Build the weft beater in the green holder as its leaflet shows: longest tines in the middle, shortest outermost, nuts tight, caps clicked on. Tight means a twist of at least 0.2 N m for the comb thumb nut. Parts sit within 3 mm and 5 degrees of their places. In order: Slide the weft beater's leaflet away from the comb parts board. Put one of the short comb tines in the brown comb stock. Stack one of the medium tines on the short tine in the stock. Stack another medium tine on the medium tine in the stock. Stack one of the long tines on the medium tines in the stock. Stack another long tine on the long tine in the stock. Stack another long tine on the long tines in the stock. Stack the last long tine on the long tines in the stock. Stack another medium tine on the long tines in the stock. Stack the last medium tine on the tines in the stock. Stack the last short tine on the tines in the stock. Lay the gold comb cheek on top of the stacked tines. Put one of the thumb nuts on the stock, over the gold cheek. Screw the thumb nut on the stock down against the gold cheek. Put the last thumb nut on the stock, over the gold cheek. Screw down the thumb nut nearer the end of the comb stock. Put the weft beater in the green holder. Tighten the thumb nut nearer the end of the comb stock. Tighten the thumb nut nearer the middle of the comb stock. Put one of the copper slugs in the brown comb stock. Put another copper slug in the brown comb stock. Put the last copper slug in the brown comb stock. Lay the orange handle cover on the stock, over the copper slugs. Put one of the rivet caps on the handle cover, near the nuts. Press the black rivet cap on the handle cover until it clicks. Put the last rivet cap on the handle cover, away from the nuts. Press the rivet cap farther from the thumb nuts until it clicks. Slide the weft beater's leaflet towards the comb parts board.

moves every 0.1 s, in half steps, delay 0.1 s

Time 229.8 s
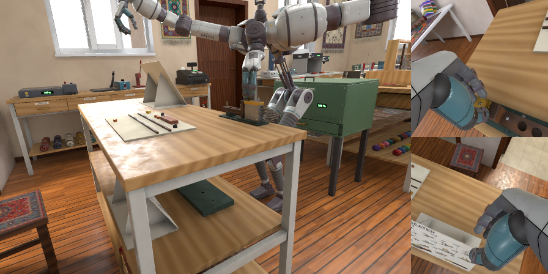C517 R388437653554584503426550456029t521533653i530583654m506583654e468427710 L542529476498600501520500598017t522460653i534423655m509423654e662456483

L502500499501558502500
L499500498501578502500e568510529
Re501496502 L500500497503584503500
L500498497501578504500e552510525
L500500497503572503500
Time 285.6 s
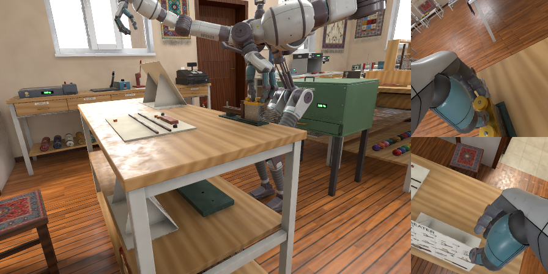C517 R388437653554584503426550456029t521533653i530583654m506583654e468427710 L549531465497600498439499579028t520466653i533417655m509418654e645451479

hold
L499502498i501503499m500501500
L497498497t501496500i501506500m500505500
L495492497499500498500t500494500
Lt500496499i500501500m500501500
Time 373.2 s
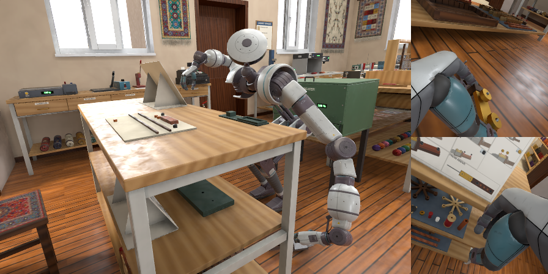C517 R471538704500600500409500460030t521533653i530583654m506583654e571494801 L624742523491565575599497514062t523498655i521386656m508444579e678616539

hold
hold
hold
hold
hold
Lt499468499
hold
hold
hold
hold
hold
Lt498468499
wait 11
L501498496t498474500i503528500
Lt497478501i502524501
L502498491t497481501i502521501
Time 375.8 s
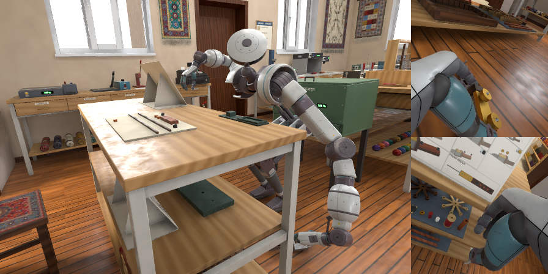C517 R471538704500600500409501460030t521533653i530583654m506583654e571494801 L624742523491564576599497514062t523498655i522386656m508444579e677616538

L502498487t497483501i502519501
L503498483t496484501i501517501
L503500483t496485501i501516501
L502500481498502500500t496486501
L503502483i502515501
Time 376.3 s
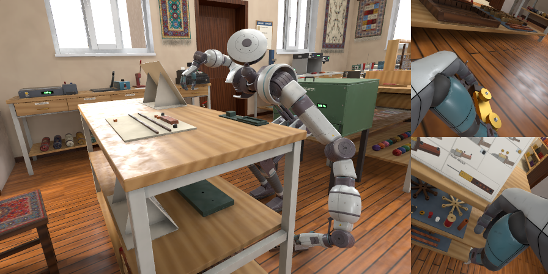C517 R471538704500600500409500460030t521533653i530583654m506583654e571494801 L624741519491564576599497514063t523499655i522386656m508444579e676616537

L503502483496502501500t495487501
L503504485i501514501
L503504485498502500500i501514501
L502504487
L502504491
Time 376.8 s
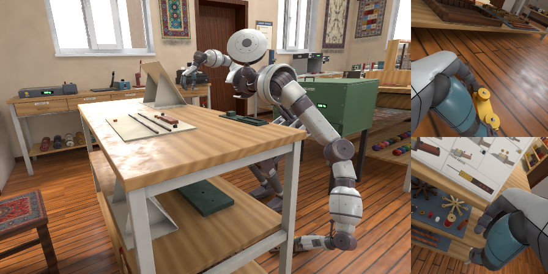C517 R471538704500600500409500460030t521533653i530583654m506583654e571494801 L625742515492565575599496514064t522499655i522386655m508444579e673617534

L501504496
L501502496t497488500
L502502498498500500500t498488501i500514501
L502502498
Lt498488501
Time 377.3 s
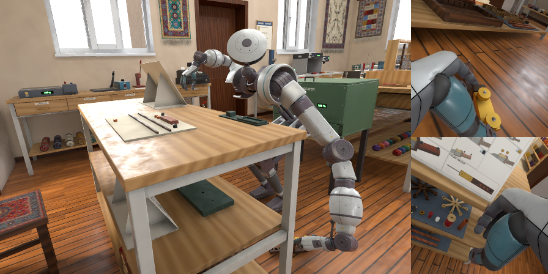C517 R471538704500600500409501460030t521533653i530583654m506583654e571494801 L625742514492565575599497513063t522499655i523385656m508444579e672617533

hold
hold
Lt498488501
hold
hold
Li499514501
Lt499488501
hold
hold
hold
hold
hold
Lt499488501
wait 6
Lt499488501
Lt500488501
Lt500494501i500507501
L500500500t499500500i500501500
Lt500501500i500499500
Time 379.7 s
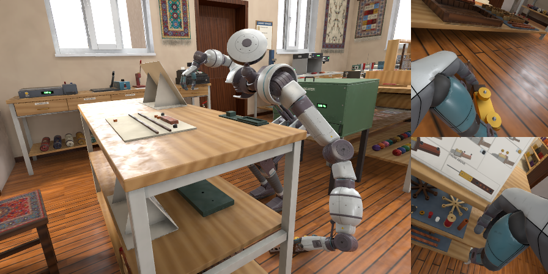C517 R471538704500600500409500460030t521533653i530583654m506583654e571494801 L625742514492566575599497513064t523499655i523385656m508444579e672617533

hold
L500500500t500501500
Lt500501500i500500501
Lt500505500i500496500m500500501
Lt499507499i499492498m500501506
L501494494t499506499m500502509
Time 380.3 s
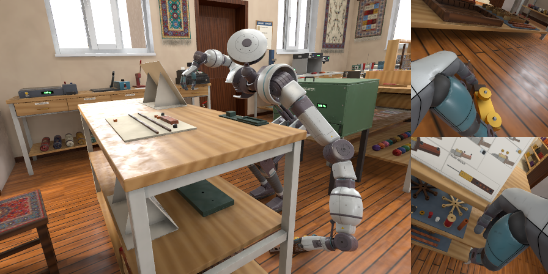C517 R471538704500600500409500460030t521533653i530583654m506583654e571494801 L625742514492566575599497513069t523503655i523381656m508444579e672617533

L503484483t499504499i499496499m500502509
L502472471498498500500m500500507e517484493
L504464467494496499500m500499505e532474496
L506464478487490498500
L505470497481480496500e584454542
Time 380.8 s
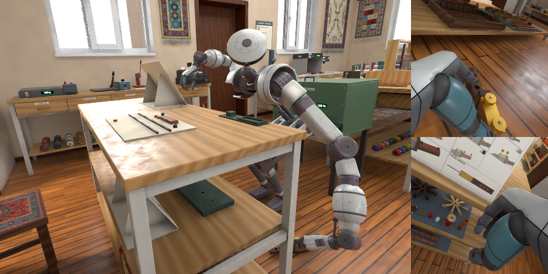C517 R471538704500600500409500460030t521533653i530583654m506583654e571494801 L625736508491568573599497515079t522510653i522374654m508446592e676614532

L507474513475472495500m500500501e599452568
L506470519468468492500e606444583
L504468520465464491500
L505468524465462487500
L504470522467462486500
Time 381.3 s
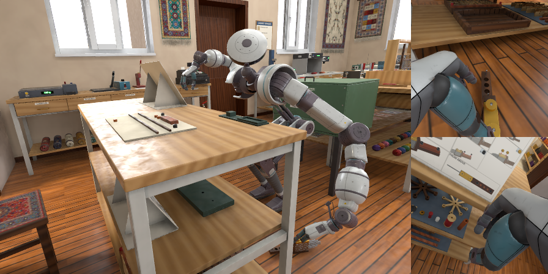C517 R471538704500600500409501460030t521533653i530583654m506583654e571494801 L626730510481585550591496541079t521510653i522375654m508446593e699600547

L502476518471460485500
L502486518475456487500
L501494516481452487500
L501500516484448489500
L498502513485446489500
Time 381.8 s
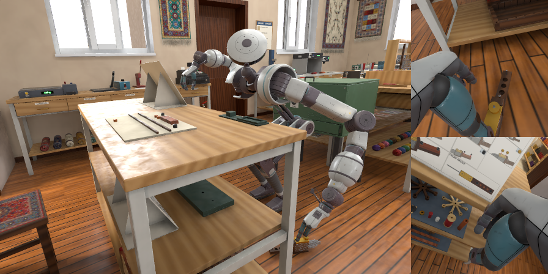C517 R471538704500600500409500460030t521533653i530583654m506583654e571494801 L626726513480595523569497572079t521510653i522375654m508446593e713585559

L499504515487446486500
L499504515488446482500e487492454
L501504516492446481500e485512478
L500504512494446481500e487530505
L500506512494448481500e485546525
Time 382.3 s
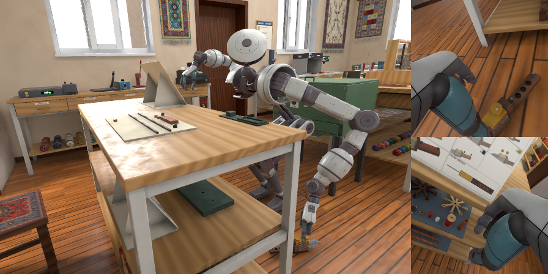C517 R471538704500600500409501460030t521533653i530583654m506583654e571494801 L627726515486599505528499596079t521510653i522375654m508446593e712582550

L498504513496452480500e484550532
L496504511498456482500e482552534
L497504507499468486500
L497502505500480490500
hold
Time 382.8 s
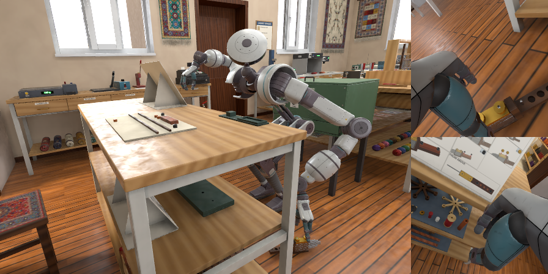C517 R471538704500600500409501460030t521533653i530583654m506583654e571494801 L627727517498600499493500600079t521510653i522375654m508446593e709593558

L500502502500496498500
hold
hold
Li500499500
Lt500501500i501499500m500500506
Lt500502500i504498500m499493529
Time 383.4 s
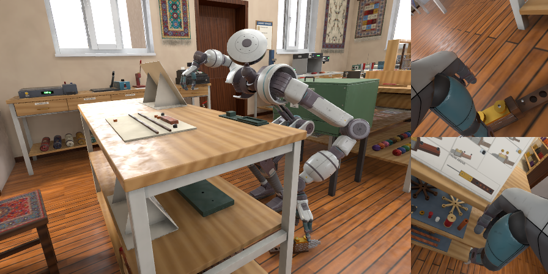C517 R471538704500600500409500460030t521533653i530583654m506583654e571494801 L627727518500600499488501599079t521510653i522374654m508446593e708595559

Lt500503499i507497500m497463553
Lt500503499i506497500m494436550
Lm498443527
Lm502465507
Lt500501500i501499500m502482500
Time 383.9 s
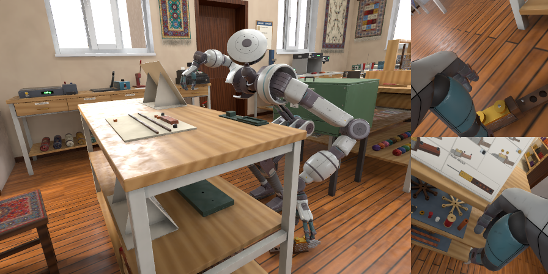C517 R471538704500600500409500460030t521533653i530583654m506583654e571494801 L627727518500600499488501599115t521513652i529371654m504383655e708595559

hold
hold
L500502500t500496501i500501500m501500500
L500516500t500492502i500503501m500504500
L500534502t500489501i500506500m500508500
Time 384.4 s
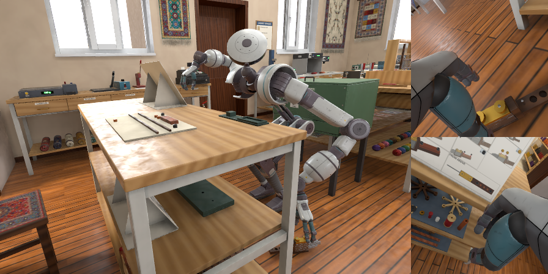C517 R471538704500600500409500460030t521533653i530583654m506583654e571494801 L627727518500600499488501599119t521513652i530372654m506371655e708595559

L498546502t500489501i500507500m500510500e481530508
L500550502t500489500i500509499m500510500e479532506
L500552502t500490500i500509500m500510500e477534509
L501552504500498500500t500491500i500509500m500510500e478534513
L500544502t500491500i500510500m500511500
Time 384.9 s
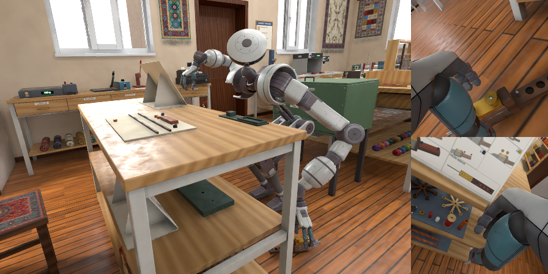C517 R471538704500600500409501460030t521533653i530583654m506583654e571494801 L627740518500600499488501599086t522494654i530387655m506387655e703602562

L500534500t500491500i500510500m500511500
L500518502t500492500i500510500m500511500
Lt500492500i500510500m500510500
Lt500492500i500511500m500510500
L500500500t500492500i500511500m500511500
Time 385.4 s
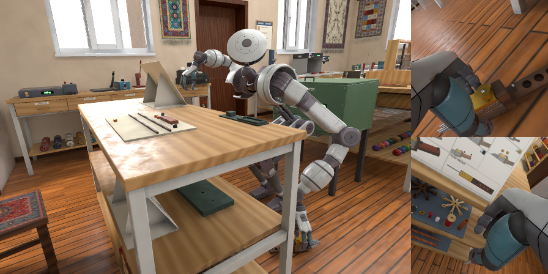C517 R471538704500600500409500460030t521533653i530583654m506583654e571494801 L627746518500600499487501599056t522481654i530404655m506404655e700607564

Lt500491500i500511500m500511500
Lt500490500i500511500m500511500
Lt500489500i500511500m500510500
Lt500489500i500511500m500510500
Lt500489500i500503500m500501500
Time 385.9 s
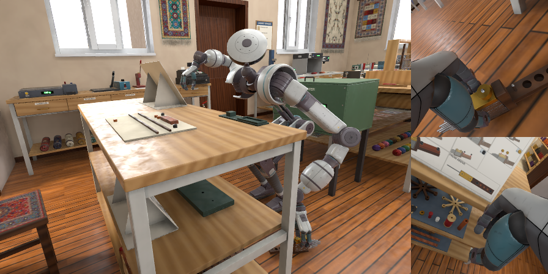C517 R471538704500600500409500460030t521533653i530583654m506583654e571494801 L627746518500600499487501599025t522466654i530421655m506421655e700607564

Lt500495498i500505498m500502498
Lt502483493i500513494m500507496
Lt503472488i500522491m501512495
Lt503470488i499522491
Lt503469488i499523491m501512495
hold
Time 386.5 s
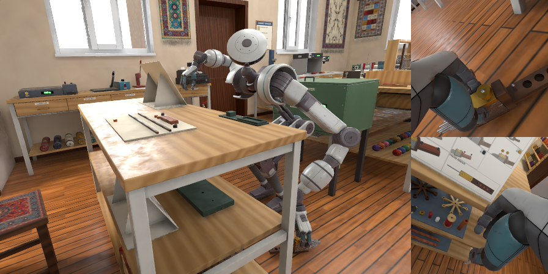C517 R471538704500600500409500460030t521533653i530583654m506583654e571494801 L627746518500600499487501599018t522461652i529423654m506422654e700607564

hold
L500486500
L498474498
L494458491
L490446482e517468472
L492438481
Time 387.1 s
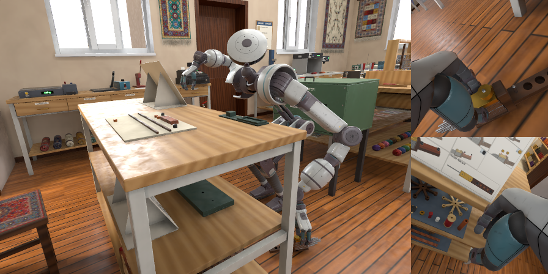C517 R471538704500600500409501460030t521533653i530583654m506583654e571494801 L626741517500600499487501599018t522461653i530424654m507423654e701605563

L495448485
L496470493
hold
hold
hold
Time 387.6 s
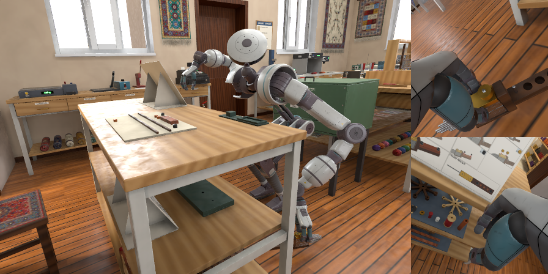C517 R471538704500600500409501460030t521533653i530583654m506583654e571494801 L625734515500600499487501599018t522461653i530424654m507423654e704600559

L500490500
R500496502 L498488500e501498506
R500490502e502486500 L498482498e508496531
R500480502e502476502 L498472498e509494553
R502472502e503466504 L500464500e508488562
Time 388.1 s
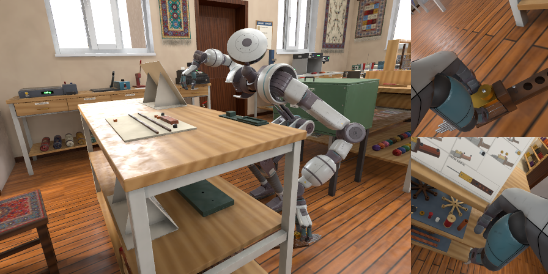C517 R471537704500600500409501460030t521533653i530583654m506583654e571493801 L625734515500600499487501599018t522461653i530424654m507423654e704601562

R502464502500500502500e501460506 L498456500e506482560
R500458502e499454506 L498448498e505476558
R500450502e497452507 L498442498e505472556
R500448502e495452505 L498438500498500502500e506468552
R500452500e495456505 L500444500e505468544
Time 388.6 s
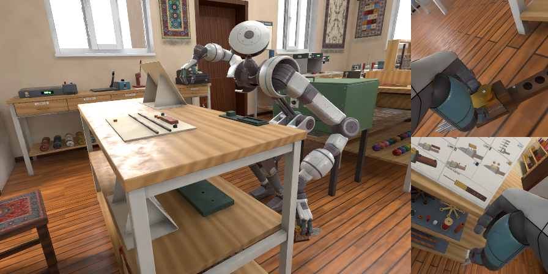C517 R472525704499600500408500460030t521533653i530583654m506583654e571482802 L624722514500600500487500599018t522461653i530424654m507423654e705597577

R500458500e495458505 L500450500e503470536
R500462502e497460507 L500454500e500472529
R500462502e497460507 L498452502e500470529
R498462502e497460507 L500452500e499468527
R498462502e495458505 L500454500e499470525
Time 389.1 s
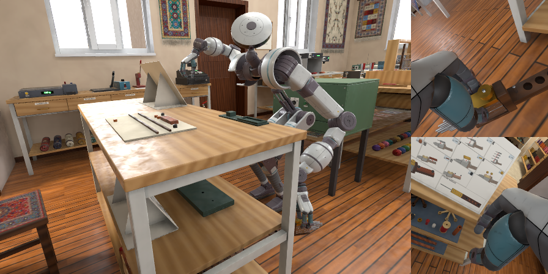C517 R472514704499600500409500460030t521533653i530583654m506583654e570471803 L624711514500600499487501599018t522461653i530424654m507423654e705590586

R500460502e497458505 L500452500e499468527
R500458500e497460505 L500450498e499468525
R500460500e497462505 L500450500e501468524
R498464500e497464505 L500456500e500470520
R498464502e497466505 L500454500e498470521
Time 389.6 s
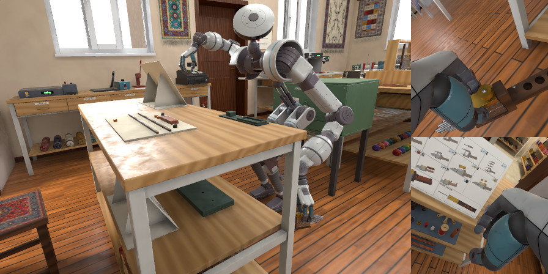C517 R472503704500600500408500460030t521533653i530583654m506583654e568461804 L624701514500600499487501599018t522461653i530424654m507423654e704583592

R500462502e497464505 L500452500e498468521
R500458502e497462505 L500448500e498466523
R500458502e496460503 L498448500e498466523
R498460500e496462503 L498450500e496468523
R498462500e496464503 L500452500t505469488i499523492e496468521
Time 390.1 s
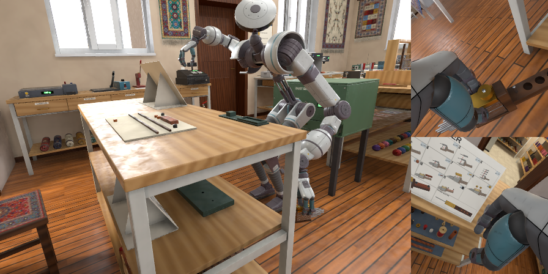C517 R472493704500600501408500460030t521533653i530583654m506583654e567451805 L624690514500600499487501599018t522461653i530424654m507423654e703576598

R498460500e496464503 L500450500e498468521
R500458502e498464502 L500452502e498468521
R500462502e498466502 L500452500e496468521
R500460502e498466502 L502452500e496468521
R500460502e498464502 L500450500e494468524
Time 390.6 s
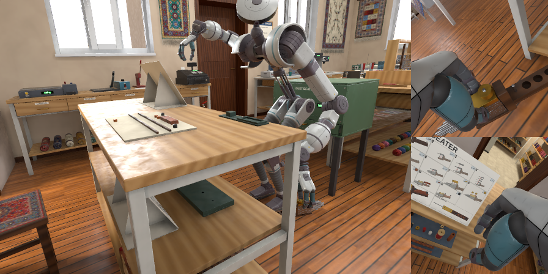C517 R472483704500600500409500460030t521533653i530583654m506583654e566442806 L624680514499600499487501599018t523462653i529423655m507424654e701568603

R500460502e498464502 L500450500e494468522
R498460502e496464503 L500450500e493468524
R498460500e496464503 L500450502e493468524
R500458500e496462503 L500450500e491468526
R500458502e498462502 L500450500t502469488m500510496e489468527
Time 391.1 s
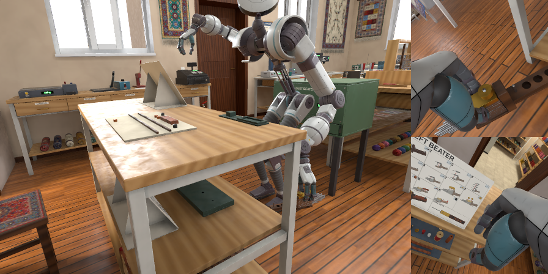C517 R471472704500600500409500460030t521533653i530583654m506583654e565432806 L624669514500600499487501599018t523462653i529423655m507424654e699561609

R498460502e498460502 L500450502e485470529
R498466502e498462502 L502454502e482472532
R500472502e498462502 L504462501e480474531
R500482502e498472502 L502474502e479482529
Re498482500 L502482502500500498500e476496525
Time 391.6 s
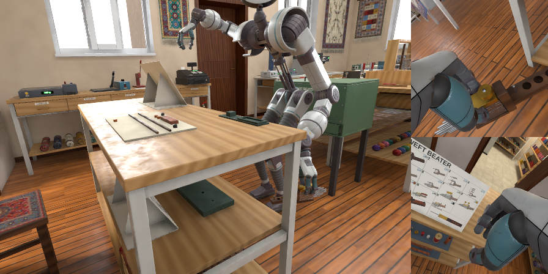C517 R471463704500600500408500460030t521533653i530583654m506583654e564422807 L625660515500600500487500599018t522462653i529424655m506423654e694554616

R498500500 L502488502e485504519
L502490502500500500500
L500488500
hold
hold
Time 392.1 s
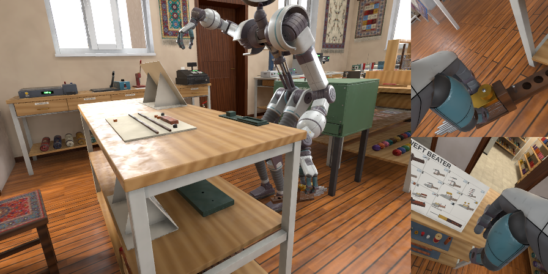C517 R471463704500600500408500460030t521533653i530583654m506583654e564421807 L625660515500600500487500599018t522462653i529424655m506423654e691553620

hold
hold
L493476487500506500500e524490467
L489456474500512500500e550476433
L482430453500520502500e565466407
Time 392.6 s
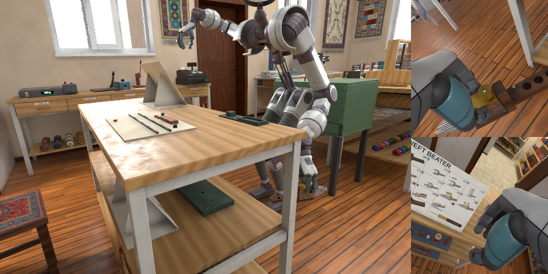C517 R471463704500600500408500460030t521533653i530583654m506583654e564421807 L625658513501600500490500599018t522462653i529424655m506423654e692553618

L476416442500526502500e565460397
L472404432500530500500e555462399
L470398431500532500500e551456396
R500500502500500498500 L470398431500534502500
L471398428500534502500
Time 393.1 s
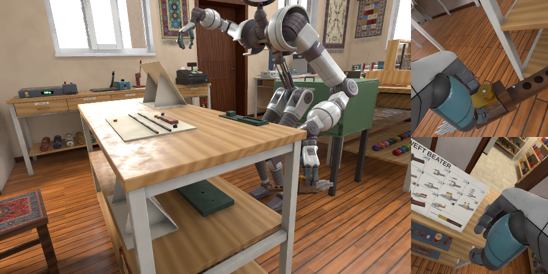C517 R471463704500600501408500460030t521533653i530583654m506583654e564421807 L619640500501600500511500599018t522462653i529424655m506423654e707544594

R500500502 L471400428500532502500
L471398428500532502500e537418366
L472396432500530502500e533406369
L473392438500530500500e524400373
L474390442500528500500e517394382
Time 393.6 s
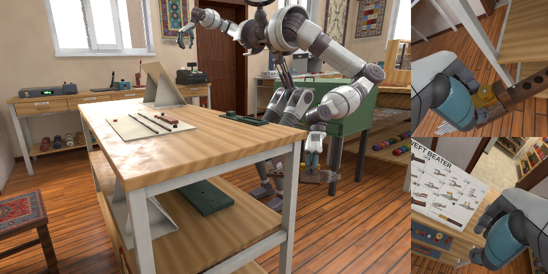C517 R471463704500600500408501460030t521533653i530583654m506583654e563421807 L611614480500600500541500591018t522462653i529424655m506423654e717525562

L473388446500528502500e511392392
L474386450500526502500e507388403
L477384456500524500500e504392418
L476380462500522500500e500394429
L477380468500522500500
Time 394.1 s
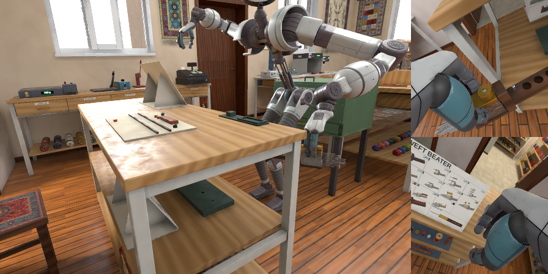C517 R471463704500600500408501460030t521533653i530583654m506583654e563420807 L604587467500600500562500579018t522462653i529424655m506423654e720498536

L476378472500520502500
L479378476500518500500
L480376482500516500500
L481376485500516500500
L481374487500516500500t502469488i501524490m500510496e497456484
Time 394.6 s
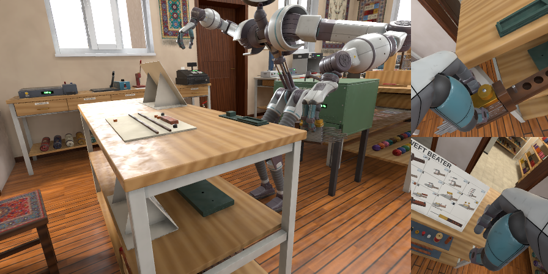C517 R471463704501600500408501460030t521533653i530583654m506583654e563421807 L598557461500600500574500567018t522462653i529424655m506423654e720478526

L479374488500514500500e491480485
L475376489500514500500e487498484
L467380490500514500500i498522491e478496474
L445402499502514500500e464486454
L420424508502512500500e449482439
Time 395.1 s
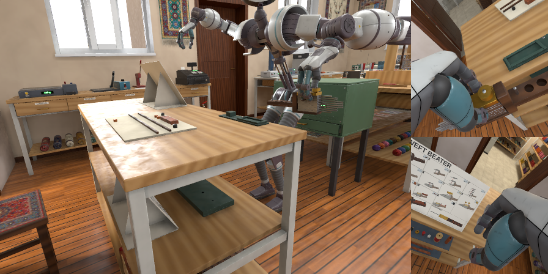C517 R471463704501600500409501460030t521533653i530583654m506583654e563421807 L592528458500600500583500556018t521462653i530424655m506423654e718473522

L403458517500510500500e440480432
L402488522500506500500e438476435
L411508526500504500500
L417506525
L419508524
